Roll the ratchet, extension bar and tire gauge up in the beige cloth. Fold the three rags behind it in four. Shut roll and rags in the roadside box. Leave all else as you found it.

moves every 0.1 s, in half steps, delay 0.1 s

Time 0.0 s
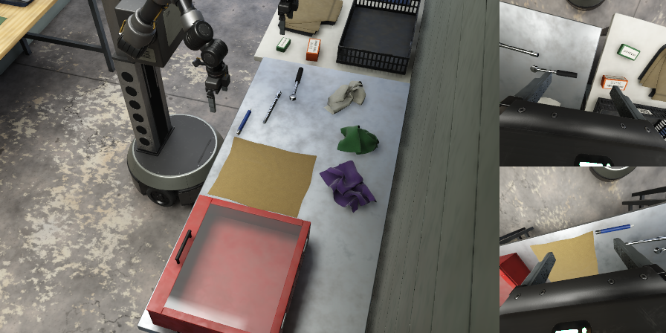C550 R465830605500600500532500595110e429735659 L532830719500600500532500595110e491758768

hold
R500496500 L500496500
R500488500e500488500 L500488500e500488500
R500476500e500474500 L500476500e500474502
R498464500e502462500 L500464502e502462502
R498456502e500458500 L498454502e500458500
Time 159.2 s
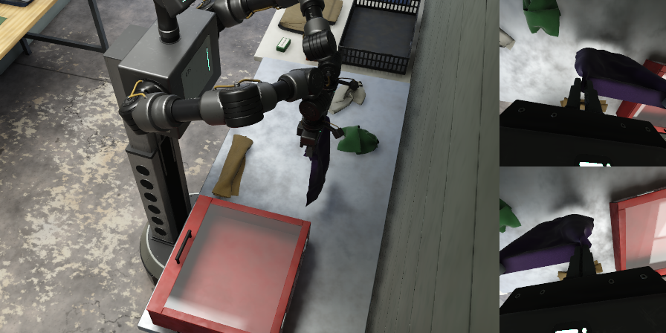C550 R542814523500600500467500405002e490728491 L556814566500600500467500405009e542728625

hold
hold
hold
hold
hold
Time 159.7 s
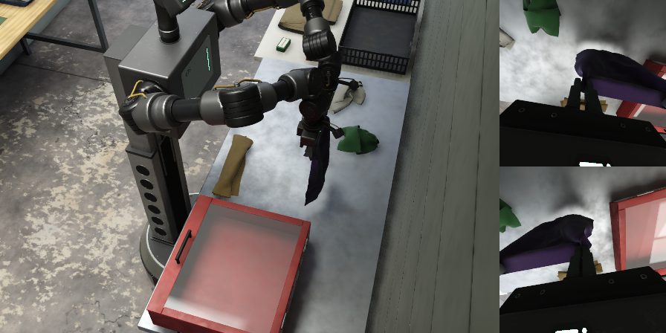C550 R542814523500600500467500405002e490728491 L556814566500600500467500405009e542728625

hold
hold
hold
hold
hold
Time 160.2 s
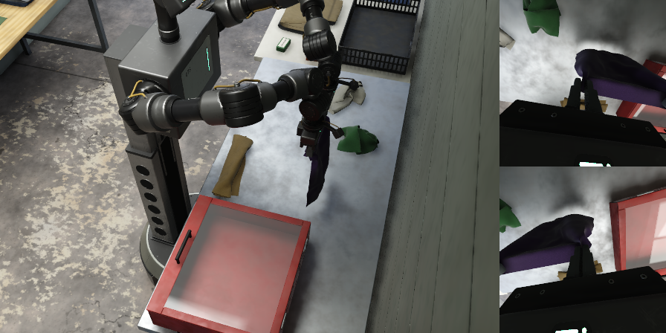C550 R542814523500600500467500405002e490728491 L556814566500600500467500405009e542728625

hold
hold
hold
R492512501 L492512503
R483526507 L483526507
R471540509 L473540512
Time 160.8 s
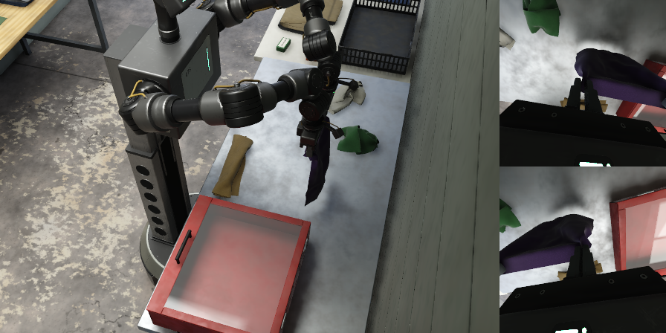C550 R541814523500600500467500405002e490728491 L556814566500600500467500405009e542728625

R463548513 L465548513
R459550514 L459550514
R457550514 L457550514
R455550514 L456550516
R455550514 L454550516
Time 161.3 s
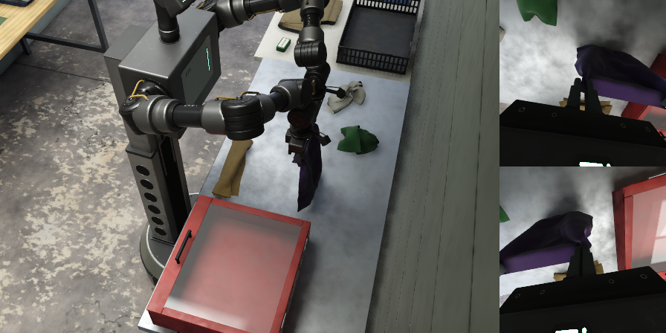C550 R532826527500600500467500406002e491735486 L547826570500600500467500405009e546735627

R455548514 L454548516
R452548516 L452548516
R452546516 L452546516
R452544516 L452544516
R450544516e510524503 L452544516e505526488
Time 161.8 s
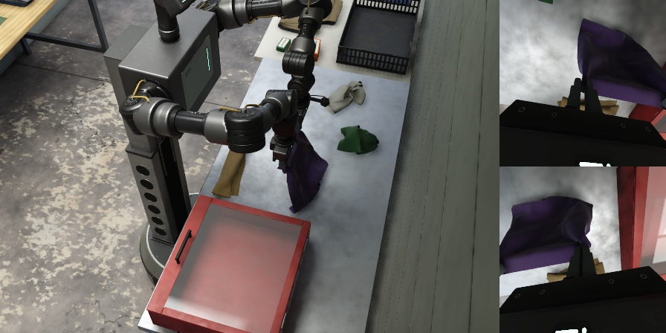C550 R520839531500600500467500405002e493743483 L535839574500600500467500405009e549743627

R450544516 L450542518e503524486
R448542518 L448542518
R448540518 L448540518
R448538516 L448538518
R448536516500500502500 L448536518500500502500
